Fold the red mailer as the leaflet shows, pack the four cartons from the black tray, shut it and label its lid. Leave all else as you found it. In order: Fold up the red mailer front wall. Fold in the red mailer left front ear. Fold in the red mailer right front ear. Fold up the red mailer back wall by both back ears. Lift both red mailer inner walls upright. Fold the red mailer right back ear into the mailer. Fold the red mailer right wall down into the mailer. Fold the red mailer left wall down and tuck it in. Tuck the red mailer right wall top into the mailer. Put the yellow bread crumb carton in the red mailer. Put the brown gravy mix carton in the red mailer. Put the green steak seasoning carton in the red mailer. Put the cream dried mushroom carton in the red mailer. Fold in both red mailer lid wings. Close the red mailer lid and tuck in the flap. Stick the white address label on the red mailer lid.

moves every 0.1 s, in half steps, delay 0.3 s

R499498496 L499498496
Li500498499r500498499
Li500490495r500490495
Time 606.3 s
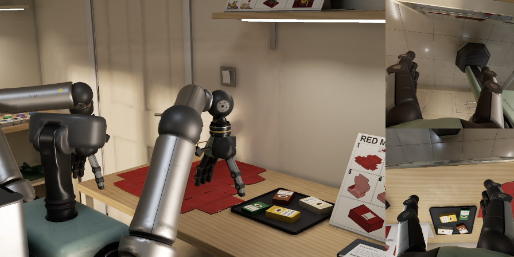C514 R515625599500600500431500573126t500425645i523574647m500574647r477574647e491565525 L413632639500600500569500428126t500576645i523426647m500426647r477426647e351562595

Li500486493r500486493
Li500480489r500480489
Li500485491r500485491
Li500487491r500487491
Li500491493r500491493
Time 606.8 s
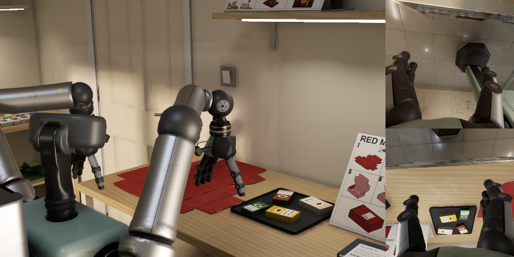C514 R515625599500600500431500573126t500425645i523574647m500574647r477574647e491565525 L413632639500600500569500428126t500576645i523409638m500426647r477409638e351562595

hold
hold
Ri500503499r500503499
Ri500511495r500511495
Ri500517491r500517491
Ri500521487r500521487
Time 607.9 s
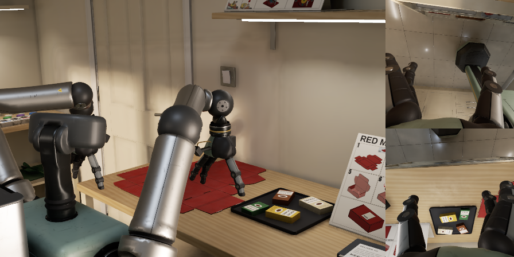C514 R515625599500600500431500573126t500424645i523599632m500574647r477599632e491565525 L413632639500600500569500428126t500576645i523398630m500426647r477398630e351562595

L500496498
R499492496e501494504 L500490498e503492504
R499482496e501486504 L502482498e503484504
R499474496e501478504 L501474496e503476504
R501470496e501472504 L499470496e502470502
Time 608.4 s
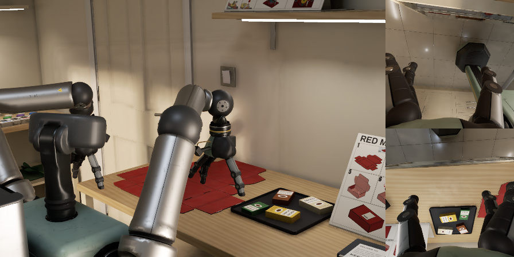C514 R515624599500600500431500573126t500424645i523602629m500574647r477602629e491564525 L413630640500600500569500428126t500576645i523398630m500426647r477398630e351561595

R502462498e501464504 L499462496e502462502
R500456498e499460504 L500454498e502458502
R499450496e493460505 L500448498e506454499
R499446496e487460507 L499446496e507454497
R499450496e489460506 L499448496e506456499
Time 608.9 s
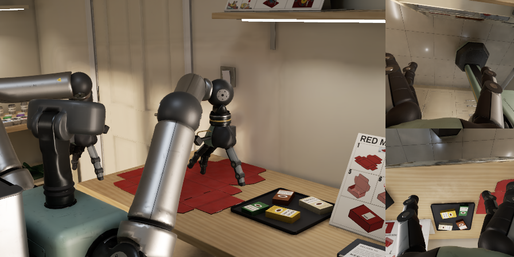C514 R516615599500600500431500573126t500424645i523602629m500574647r477602629e491555525 L413622640501600500569500428126t500576645i523398630m500426647r477398630e351552595

R499456496e497462505 L499456496e504458501
R499458496e501462504 L502460498e503460504
R499458496e501462504 L502458498e503458504
R499458496e501460504 L499456496e503458504
R499456496e499460504 L499454496e502458502
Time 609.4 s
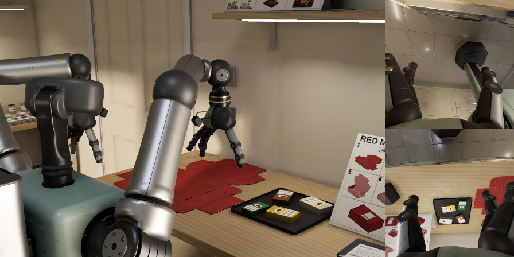C514 R515602599500600500431500573126t500424645i523602629m500574647r477602629e489544526 L413609640500600500569500428126t500576645i523398630m500426647r477398630e352540594

R499458496e501462504 L499458496e503460504
R501458496e499462504 L499456496e502458502
R501458496e501462504 L499458496e503460504
R499456496e499460504 L502456498e503458504
R499458496e500460502 L500456498e503458504
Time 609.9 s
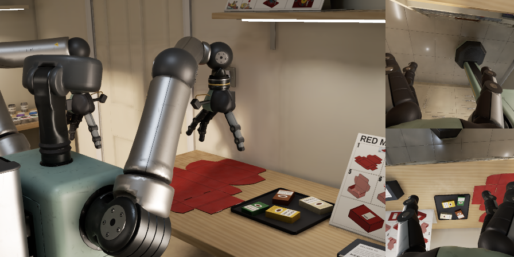C514 R516589599500600500431500573126t500424645i523602629m500574647r477602629e489532526 L413596640501600500569500427126t500576645i523398630m500426647r477398630e351528594

R499460496e500462502 L499458496e503460504
R499456496e497462505 L499458496e502460502
R499458496e499462504 L499458496e502458502
R499456496e499462504 L499454496e504456501
R499460496e501462504 L501458496e503460504
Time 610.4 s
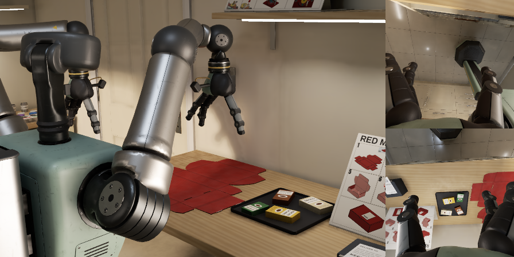C514 R515579599499600500431500573126t500424645i523602629m500574647r477602629e489520525 L413586640500600500569500428126t500576645i523398630m500426647r477398630e351517594

R499460496e501462504 L501458496e503460504
R501456496e499462504 L499456496e503458504
R501456496e499462504 L499456496e502458502
R499458496e501462504 L499458496e503458504
R499456496e501460504 L499456496e503456504
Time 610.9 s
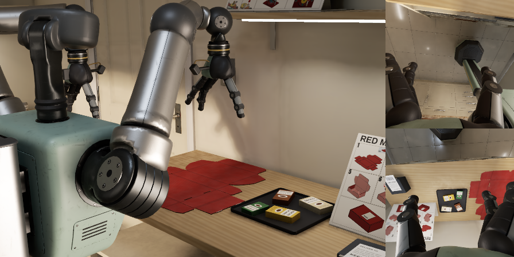C514 R516566599500600500431500573126t500424645i523602629m500574647r477602629e489509525 L413573639500600500569500428126t500576645i523398630m500426647r477398630e351505594

R499458494e501460504 L500456498e503458504
R499456494e499462504 L502454498e505458503
R499456496e497462505 L501454496e504458501
R499458496e499462504 L499458496e502460502
R499458496e499462504 L499458496e503458504
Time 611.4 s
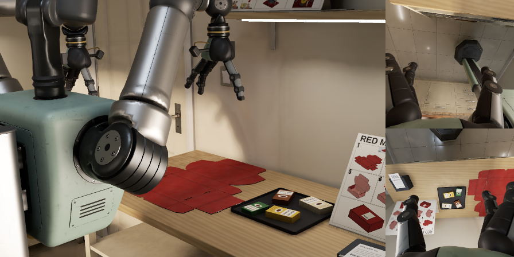C514 R515555599500600500431500573126t500424645i523602629m500574647r477602629e490497525 L414561640501600500569500427126t500576645i523398630m500426647r477398630e351494594

R499460496e503462504 L499460496e501460506
R501468496e511464502 L499466496e500462508
R501476494e511470502 L499474496e500470508
R499482496e505484503 L501482496e501482506
R499490496e499494504 L501488496
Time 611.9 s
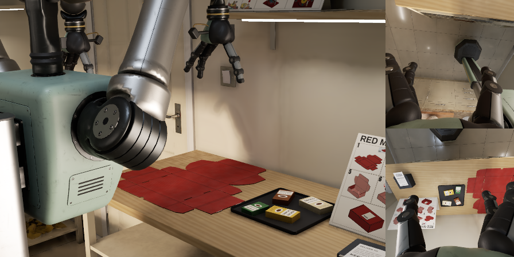C514 R516545599500600500431500573126t500424645i523602629m500574647r477602629e491486525 L413551640500600500569500428126t500576645i523398630m500426647r477398630e351483595

Re497502505
hold
hold
hold
B500502500
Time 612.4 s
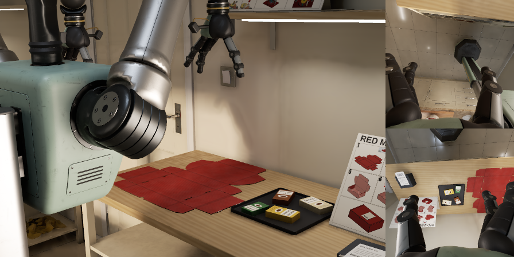C514 R515543600500600500431500573126t500424645i523602629m500574647r477602629e491483525 L413550640500600500569500428126t500576645i523398630m500426647r477398630e351480595

B502506500
B504512499
B506519499
B508527499
B511533498
B512538498
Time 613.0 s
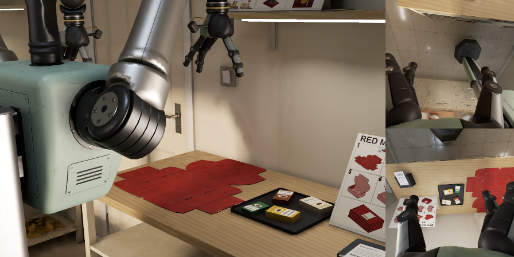C514 R514543603499600500431499573126t500424645i523602629m500574647r477602629e489483530 L412549643500600501569500427126t500576645i523398630m500426647r477398630e349480600

B514543498
B515547498
B516551497
B517555497
B518557497
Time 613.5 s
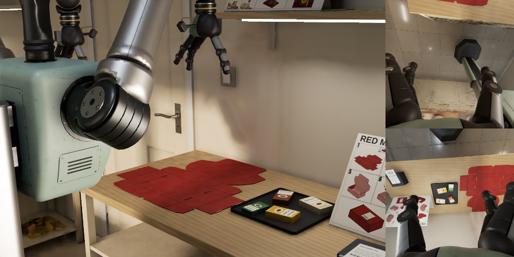C514 R505543621500600500432500573126t500424645i523602629m500574647r477602629e479483550 L404550662500600500568500427126t500576645i523398630m500426647r477398630e339480621

B519560497
B519561497
B519561497
R501498494 B519561497
B519560497
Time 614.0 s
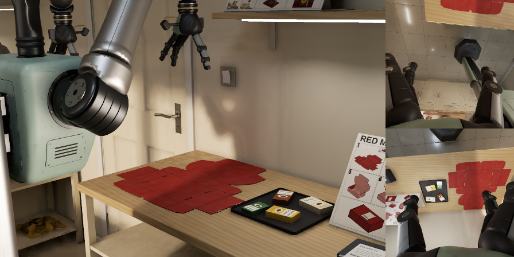C514 R491543653500600500433500574126t500424645i523602629m500574647r477602629e465483579 L390550695500600500567500426126t500576645i523398630m500426647r477398630e326480652

B519559497
B518555497
B516553497
B515550498
B514544498
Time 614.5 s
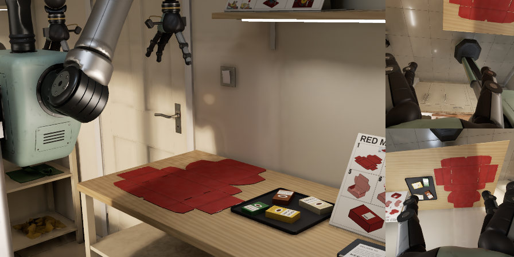C514 R478543683500600500434500575126t500424645i523602629m500574647r477602629e451483609 L377550726501600500567500425126t500576645i523398630m500426647r477398630e313480683

B513539498
B511534498
B509528499
B507522499
B505515499
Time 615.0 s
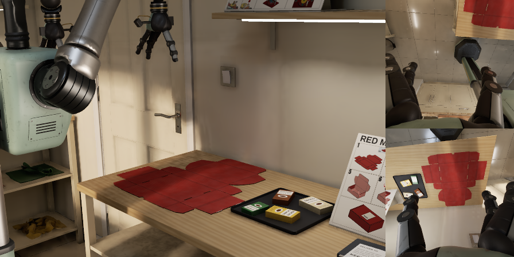C514 R468543704500600500434500575126t500424645i523602629m500574647r477602629e441483630 L368550749501600500566500425126t500576645i523398630m500426647r477398630e304480706

B502509499
hold
hold
hold
hold
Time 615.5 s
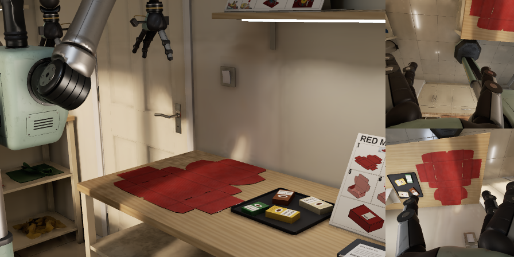C514 R465543711500600500435500576126t500424645i523602629m500574647r477602629e438483637 L365550756501600500566500425126t500576645i523398630m500426647r477398630e301480713

hold
hold
hold
hold
hold
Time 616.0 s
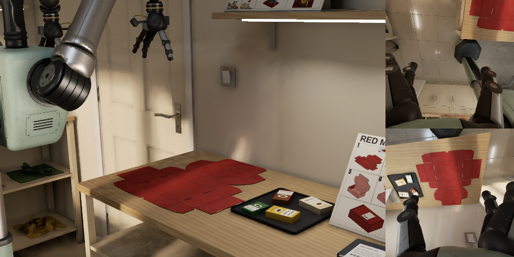C514 R466543711500600500435500576126t500424645i523602629m500574647r477602629e438483638 L365550755500600500566500425126t500576645i523398630m500426647r477398630e301480713

hold
R517550493498500498500t500503500m500498500e535508491
R533600492495500497500t500506500m500494500e571520486
R540618488497500496500t500509500m500491500e578532495
R542614488497500496500t500510500m500490500
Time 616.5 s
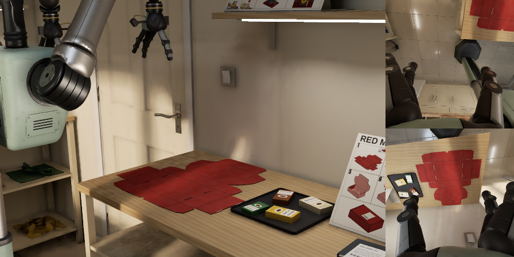C514 R467547710500600499435501576126t500425645i523602629m500573647r477602629e441483636 L365549755501600500566500425126t500576645i523398630m500426647r477398630e301480713

R540616486497498494500t500510500m500490500
R537612489497498494500t500508500m500489500
R535612489497500494500t500506499m500489499
R537612489495500495500t500506499m500489499
R540616486t500506499m500490499
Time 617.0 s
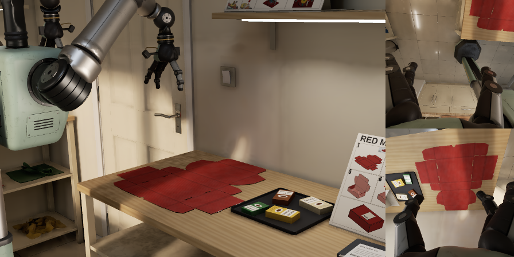C514 R477576708504600495434506575104t500438646i523602629m500560647r477602629e460494637 L366550755500600500566500425126t500576645i523398630m500426647r477398630e301480713

R540616488497500496500t500507500m500489496e539574523
R542614488497500494500t500508500m500489491e535580524
R540614488497498494500t500509500m500489487e531588525
R539612488497498494500t500509497m500496493e527596523
R536612487495500495500t500509494m500496494e519602525
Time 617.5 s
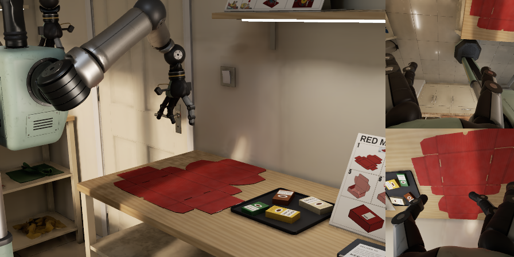C514 R489611706508599490435512575075t500447645i523602629m500540642r477602629e470513642 L365550755500600500566500425126t500576645i523398630m500426647r477398630e300480713

R539612488495500495500t500509491m500498496e507598525
R537604489497498494500t500509489e500594522
R521564492t500505493
R507518495t500502495
Rt500501497
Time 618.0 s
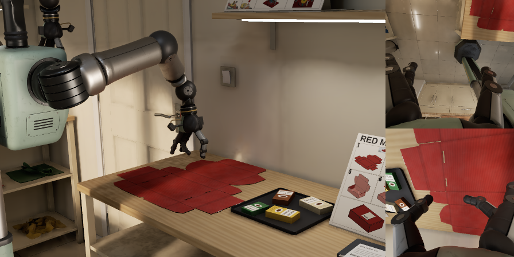C514 R499640704511598486435518574054t500460639i523602629m500532632r477602629e475539648 L365550755501600500566500425126t500576645i523398630m500426647r477398630e300480713

Rt500502498m500499500
Rt500501502i500499502m500495498r500499502
Rt500499502i500501500m500500499r500501500
Rt500501498m500501500
R499498494t500501497
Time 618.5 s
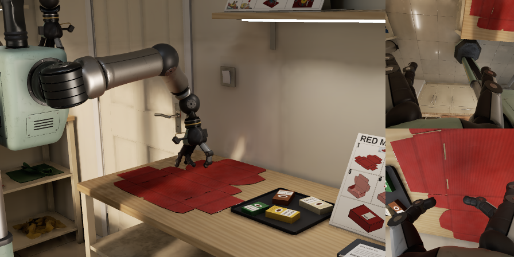C514 R501645703513598486435519573047t500466631i523602629m500531630r477602629e475541648 L365550755501600500566500425126t500576645i523398630m500426647r477398630e300480713

hold
hold
hold
hold
hold
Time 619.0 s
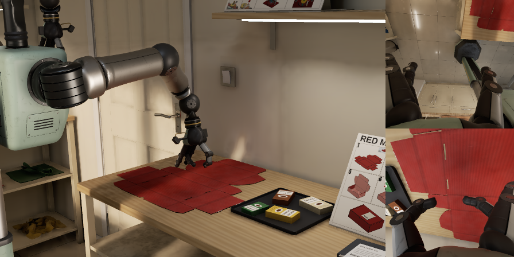C514 R501645703513598486435519573047t500466629i523602630m500532630r477602630e475541648 L365550755500600500566500425126t500576645i523398630m500426647r477398630e300480713

hold
L500500498500496498500
L500500498499494494500
L498502500498494492500
L498502500500492492500
L500504502500488490500e485512505
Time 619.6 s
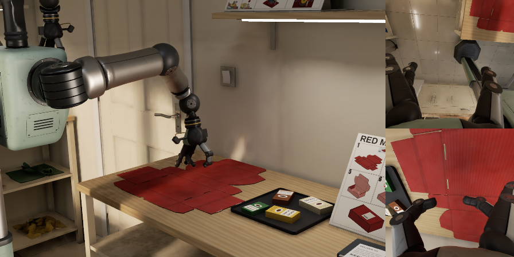C514 R501645703513598486435519573047t500466629i523602630m500532630r477602630e475541648 L365550756503600500568498427126t500576645i523398630m500426647r477398630e299481714

L502504502498486488500
L504504501497484486500
L506506501497484484500e474528513
L507508503495482483500
L511508502492480481500e470536516
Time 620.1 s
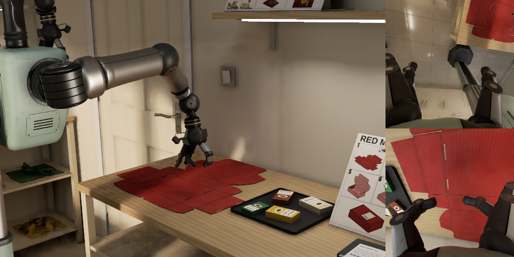C514 R501645703513598486435519573047t500466629i523602630m500532630r477602630e475541648 L366552757514599499576488436126t500576645i523398630m500426647r477398630e292487716

L515508501492480479500e471538518
L518508501490478480500e469544520
L524506497488478478500e470552524
L530506496487478476500e470558524
L536504495484476472500e472562526
